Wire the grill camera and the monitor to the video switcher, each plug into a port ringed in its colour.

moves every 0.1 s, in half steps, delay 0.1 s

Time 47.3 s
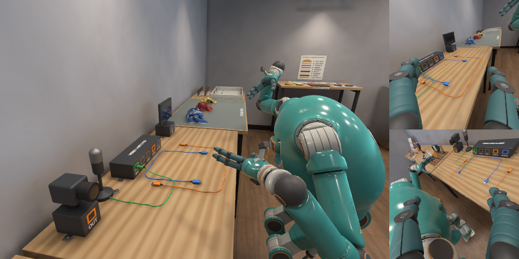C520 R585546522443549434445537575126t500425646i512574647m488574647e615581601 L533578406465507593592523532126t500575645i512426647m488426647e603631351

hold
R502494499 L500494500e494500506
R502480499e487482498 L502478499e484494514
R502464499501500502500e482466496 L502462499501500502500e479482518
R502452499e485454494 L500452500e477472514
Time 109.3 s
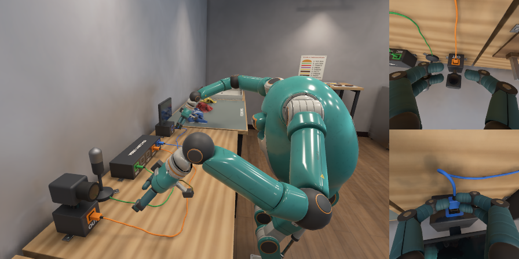C520 R470614578452587495487488402011t500484630i512510629m488515632e566544604 L462591367435573522474506404035t500526629i512475630m488474631e565585348

R488500502
R488500502
R488500502
R487500505t500520486i500488493m500479488
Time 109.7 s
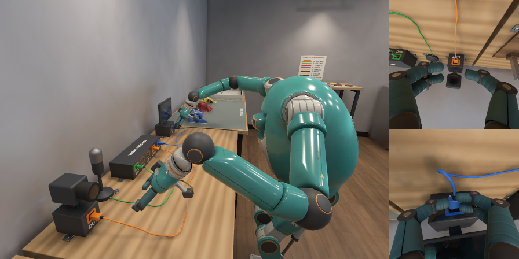C520 R468614579452588495487488402011t500484630i512510629m488516633e565544603 L462591367435573522474506404035t500526629i512475630m488474631e565585348

R485500505t500522484i500486491m500477486
R481502507t500524482i500484490m500475484
R479500507t500525481m500474484
R479502507
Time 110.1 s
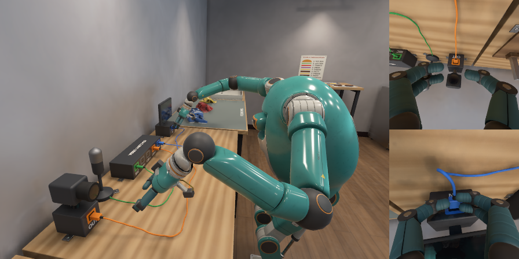C520 R466614579452588495487487402011t500485630i512511629m488516633e564545602 L462591367435573522474506404035t500526629i512475630m488474631e565585348

Ri500483489
hold
hold
R489500506
R495500504
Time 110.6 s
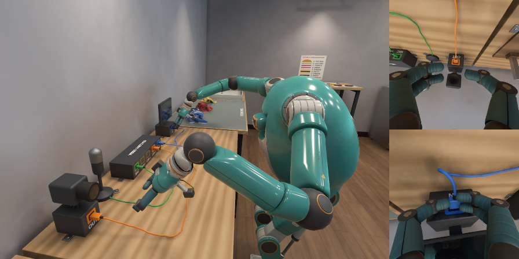C520 R466614579452588495487487402011t500485630i512511629m488516633e563545602 L462591367435573522474506404035t500526629i512475630m488474631e565585348

R499500503
R503500501
R503500501
hold
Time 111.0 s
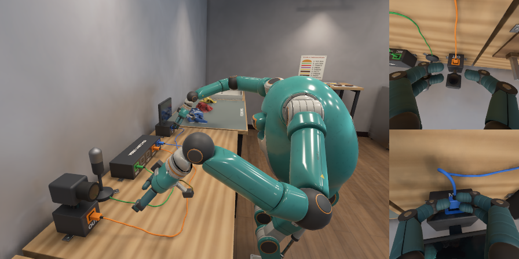C520 R466614579452587495487488402011t500485631i512511630m488516633e564545602 L462591367435573522474506404035t500526629i512475630m488474631e565585348

hold
R501500502m500475484
Rt500517488i500489493m500481488
R499500503t500503495i500503498m500496494
Rt500490498i500513500m500508497
Rt500488499i500515501m500510497
Rt500487501i500515502m500510499
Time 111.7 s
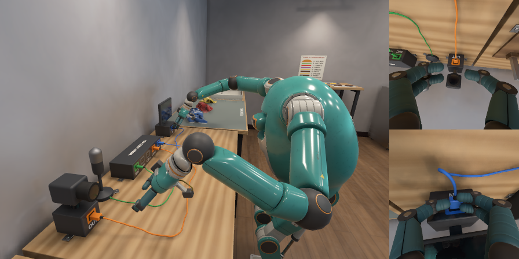C520 R466614579452588495487488402014t500484628i512514629m488517631e564545602 L462591367435573522474506404035t500526629i512475630m488474631e565585348

R499500498t500495501i500510501m500505500
Ri500502501m500501501
Ri500498500
Rt500501500
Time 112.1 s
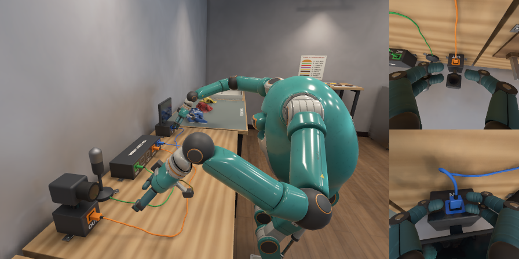C520 R466614579452587495487488402037t500473629i512528631m488526630e564545602 L462591367435573522474506404035t500526629i512475630m488474631e565585348

R501500497
hold
R500500500
hold
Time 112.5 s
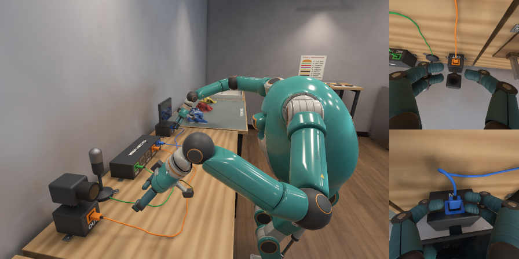C520 R466614579452587495487488402034t500474629i512525631m488525631e564545602 L462591367435573522474506404035t500526629i512475630m488474631e565585348

hold
R509490497
R523478494501500502500
R538464493500500506500e536466519
R550456491501500508500e551462525
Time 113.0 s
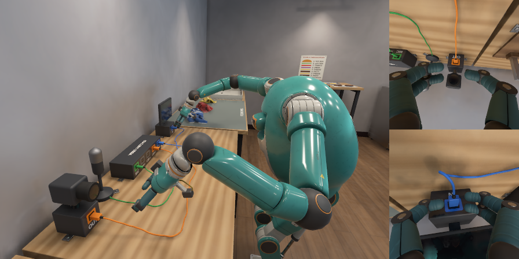C520 R469611578451587496487488402034t500474629i512525631m488525631e566543603 L462591367435573522474506404035t500526629i512475630m488474631e565585348

R566448488503500514500e567460530
R580448485504500518500
R585442483502498518500
R585448481501498516500
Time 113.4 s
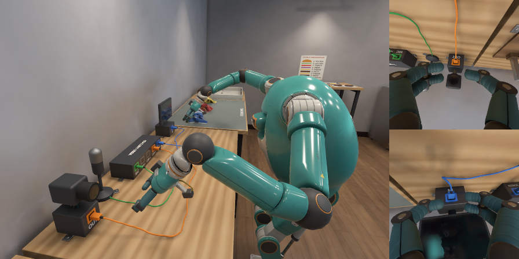C520 R487597575439579498489489401034t500474629i512525631m488525631e586533611 L462591367435573522474506404035t500526629i512475630m488474631e565585348

R575458485502500512500
R561468487501500508500
R545478491
R530486494
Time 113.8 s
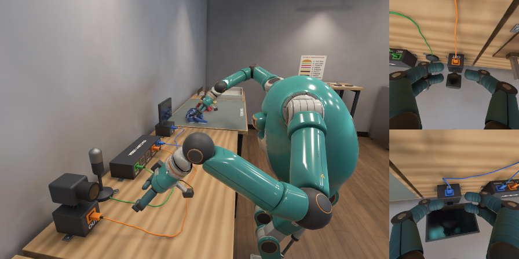C520 R500591573434575499490489401034t500474629i512525631m488525631e598528613 L462591367435573522474506404035t500526629i512475630m488474631e565585348

R514494497500500500500
R504498499
hold
hold
